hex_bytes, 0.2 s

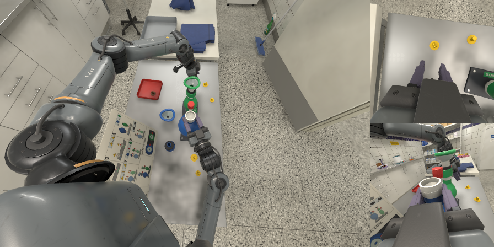R 23 554 258, -37 0 93, 93 0 37, 47. L 73 662 603, 37 91 18, -3 21 -98, 38. Base. Head 49 67. Camera 1507, 0 92 39, 100 0 0

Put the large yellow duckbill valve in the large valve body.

8008008008008008009C79BC7939268568A544898D800800800800800
